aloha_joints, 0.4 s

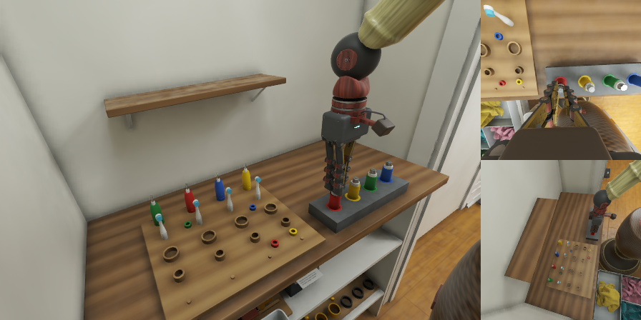R joints -7 -8 33 113 0 42 18, 438 53 105, -1 0 -100, -19 -98 0, 11. Torso joints 181. Base. Camera 220 510 432, 70 -54 -47, -64 -76 -7
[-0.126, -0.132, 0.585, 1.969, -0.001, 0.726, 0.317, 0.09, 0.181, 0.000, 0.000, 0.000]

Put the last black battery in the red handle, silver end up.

[-0.129, -0.133, 0.585, 1.969, -0.003, 0.725, 0.321, 0.24, 0.181, 0.000, 0.000, 0.000]
